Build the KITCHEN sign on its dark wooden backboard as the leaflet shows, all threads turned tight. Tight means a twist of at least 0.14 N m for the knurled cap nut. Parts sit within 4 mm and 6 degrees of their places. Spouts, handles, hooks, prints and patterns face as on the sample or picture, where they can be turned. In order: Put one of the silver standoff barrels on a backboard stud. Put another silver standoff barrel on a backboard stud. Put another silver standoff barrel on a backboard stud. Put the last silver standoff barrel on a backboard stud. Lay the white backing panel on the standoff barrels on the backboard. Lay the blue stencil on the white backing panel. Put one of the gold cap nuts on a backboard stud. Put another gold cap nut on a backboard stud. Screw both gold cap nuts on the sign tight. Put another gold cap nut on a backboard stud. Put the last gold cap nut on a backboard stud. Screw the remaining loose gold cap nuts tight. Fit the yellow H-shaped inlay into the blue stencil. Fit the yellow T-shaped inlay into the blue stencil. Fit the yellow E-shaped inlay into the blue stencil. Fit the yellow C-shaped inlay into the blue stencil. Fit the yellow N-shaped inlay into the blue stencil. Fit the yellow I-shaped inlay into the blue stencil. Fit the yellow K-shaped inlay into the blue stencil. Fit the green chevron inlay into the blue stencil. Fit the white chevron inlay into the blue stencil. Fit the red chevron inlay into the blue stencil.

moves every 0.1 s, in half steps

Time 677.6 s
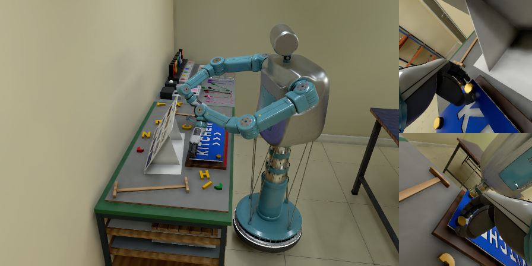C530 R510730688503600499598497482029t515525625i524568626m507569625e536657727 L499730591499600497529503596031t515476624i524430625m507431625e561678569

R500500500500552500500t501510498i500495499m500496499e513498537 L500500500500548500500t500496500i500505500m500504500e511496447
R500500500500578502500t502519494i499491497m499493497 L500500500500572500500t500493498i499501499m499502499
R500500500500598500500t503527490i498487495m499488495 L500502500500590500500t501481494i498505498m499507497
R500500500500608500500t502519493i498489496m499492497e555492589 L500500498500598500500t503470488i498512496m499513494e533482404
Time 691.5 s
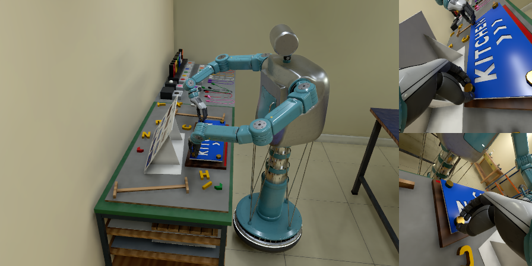C530 R510729688502600497560497420018t516531624i523564625m507563625e545657744 L499730591499600502539503408023t514472624i524435625m506434625e569668539

R500508502500490500500t500496500i500504500m500504500 L500500500500432500500t501502500i500497500m500498500
R500508500500488500500t500489500i501510500m500509500 L502500500502430500500t501507500i500494500m500494500
R502506500500480500500t499486500i501512500m500509500 L502500502502430500500t500506500m500494500
R500502500500472500500t499490500 L500500502502430500500t500504500i500497500m500496500
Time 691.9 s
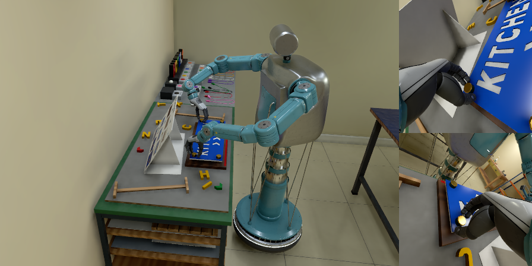C530 R510730688503600497570496428039t515520624i524575625m506573625e544658742 L499730591498600502581503442035t515478624i524428625m507428625e574664533

R500500500500460500500t499496500i500502500 L500500502500428500500m500499500
R498500500500438500500i500498500 L498500498500416500500
R500500498500420500500t500501500e466496435 L498500500500402502500
R500500498502424500500 L496498500500396502500
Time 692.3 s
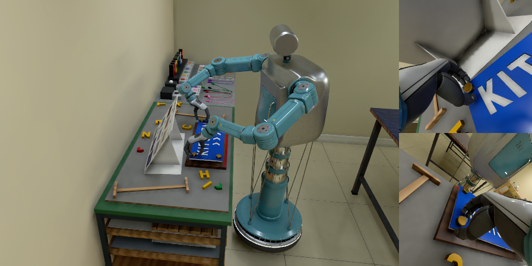C530 R510730688504600498594496467041t515518624i524575625m507574625e538659732 L499731591497600501600503500036t515479624i524428625m507428625e574670535

R498498500502444500500 L498498500498394502500
R500500500500470500500 L498500500498396500500
R500500500 L500500500498396500500
L500500500500396500500e461516598
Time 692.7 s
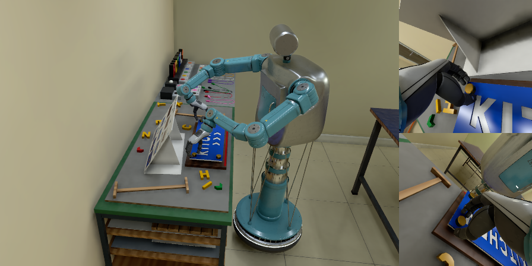C530 R510730688504600499599496486041t515519624i524575625m507574625e536658726 L499730591497600499579503561036t515479624i524428625m507428625e567678551

L500502502500400498500
L500502502498416498500
L504502502498438498500
L502500500498466500500
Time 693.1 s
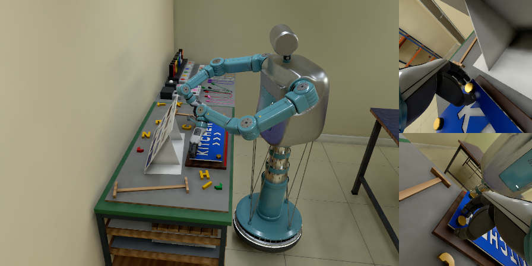C530 R510730688504600499599496486041t515519624i524575625m507574625e536658726 L499730592499600497527503596036t515479624i524428625m507428625e562679568

hold
hold
Li500499500
R500500500500504500500t500505500i500495500m500494500 L500500500500506498500t500494500i500505500m500506500
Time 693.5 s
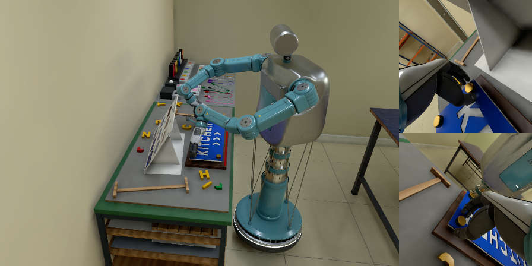C530 R510730688504600499599496486041t515519624i524575625m507574625e536658726 L499730591499600497525504597036t515479624i524428625m507428625e562679570

R500500500500510500500t500511500i500489500m500489500 L498502500500512498500t500488500i500511500m500512500
R500500500500512500500t500511500i500489500m500488500 L498502500502530500500i500511500
R500500500500514500500t500510500i500491500m500495500 L500500500502548500500t500493499i500503500m500503499e511498445
R500500500500526502500t500503500i500501500m500501500 L500500500500572500500t502482494i499505498m499507496
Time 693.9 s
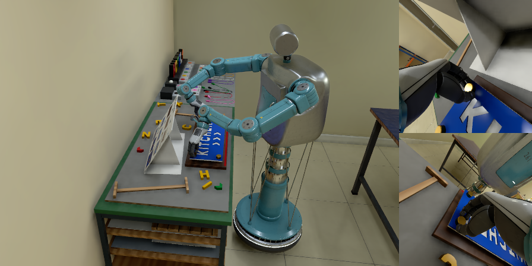C530 R511730688504600499597496476022t515529625i525565626m507565626e536659728 L499730591498600497550503586021t515471625i524435626m507435626e563679564

R498500500500540502500t500504499i499497499m500496498 L500502500500590500500t503471488i498511495m499512493
R498500500500546500500t502515495i498491497m499489496e517496535 L500500498500598500500t503470487i498513495m499514493
R500500500500546498500t503521492i498487496m499486494 L500500498500594500500t503469487i498515495m500516493
R498500500500530500500t504522492i498488496m499486495 L498498498500572500500e526476437
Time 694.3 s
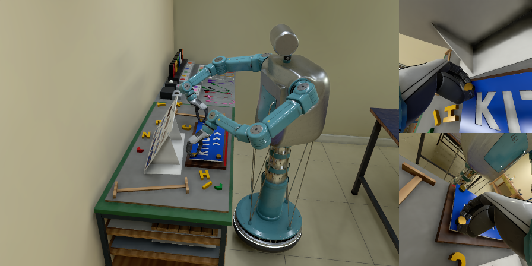C530 R511730689503600499585497447019t513531624i524564625m506565625e539658735 L499730591497600498593503537018t516469624i524436625m506436625e569676546

Rt505524491i497487496m499486494 L498498498502550500500
R500500500500494500500t507525490i497486495m499485493 L500500500500484500500i497515495
hold
hold
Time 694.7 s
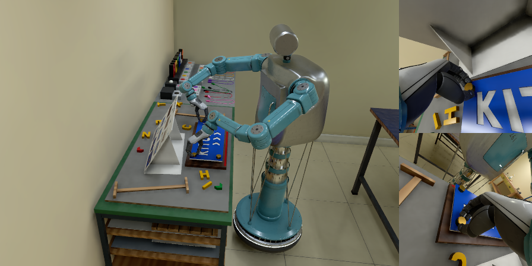C530 R511730689503600499585497448017t513532623i524563625m505564625e540658736 L499730591497600498592503539018t515469624i524436625m507436625e570676545

R500502498500500500500t507521492i498488496m500487494 L500502500
Rt506516495i498491498m500490497
R498504500500498500500t503509498i499495499m500495499 L500500500500498500500t502481493i498509497m499510496
R498506498498494500500t500502500i500499500m500499500 L498500500500492500500t500497499i500502499m500502499
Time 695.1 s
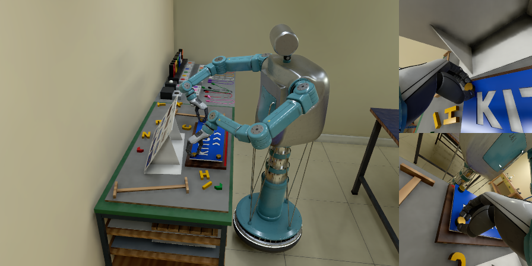C530 R511729688503600499586496448016t514532623i524563625m506563625e540658735 L499730591497600498592503539019t515469624i524436625m507435625e570676545

R498506498498490500500t499500500i500501500m500501500 L498500500502484500500t500501500i500499500m500499500
R498508498500488500500t499499499i500501499m500502499 L498500500500472502500t500501500i500499500m500499500
R498508498500486500500t499499499i499502499m500503499 L498500500500458502500t500501500i500498500m500498500
R500508498500486500500t499498500i499502500m500503500 L498502500500440500500t500502500i500497500m500498500
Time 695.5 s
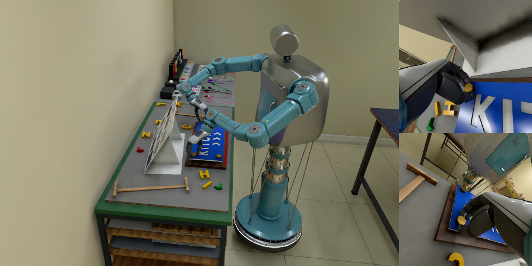C530 R510730688504600498590496456022t513529623i524566625m506566624e539659733 L499730591497600498579503561024t515472624i524433625m507433625e568678550

R500506500500482500500t500492501i499507501m500508501 L498502500500428500500t500507500i500493500m500493500
R500504500500474500500t501489501i500510501m500508501 L498500500498424500500t501508500i500495500m500495500e473504577
R500502500500466500500i500508500 L500500500498428500500t500506500
R500500500500462500500t501496500i500503500 L500498500500440500500t500501500m499500500
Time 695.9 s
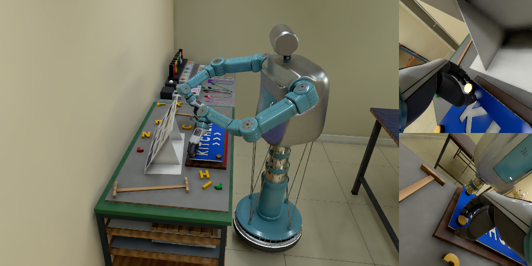C530 R510731688504600499597496475041t514519624i524576625m506574625e537659729 L499731591498600497538503593037t515480624i524428625m507428625e563679565

R500500500500466500500t501499500i500499500m501501500 L502500500500458500500
hold
R500500500502494500500
L500500500500500500500
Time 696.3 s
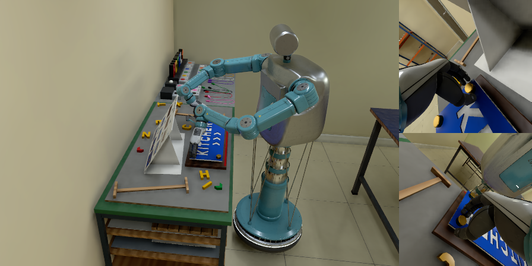C530 R510731688504600500599496486041t515519624i524574625m507574625e536659726 L499730591499600497525503597035t515478624i524428625m506428625e562679570

hold
Rt500502500i500498500m500499500
R500498500t501503500
R502498500498500502500t500501500
R502498500t500503500i500498500m500498500
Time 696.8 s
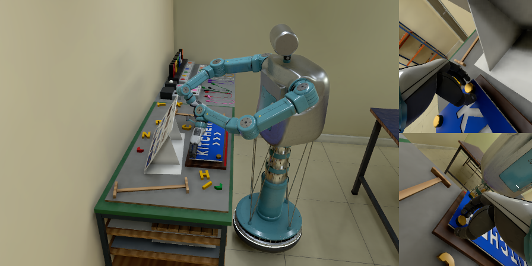C530 R510730688504600499599496486037t515521624i524572625m507573625e536659726 L499730591499600497525503597035t515478624i524428625m506428625e562679571

Rt500501500i500500499m500499500
Ri500501500
Ri500501500
hold
R500500500500502500500t500504500i500496500m500496500 L500500500500502500500t500496500i500503500m500505500
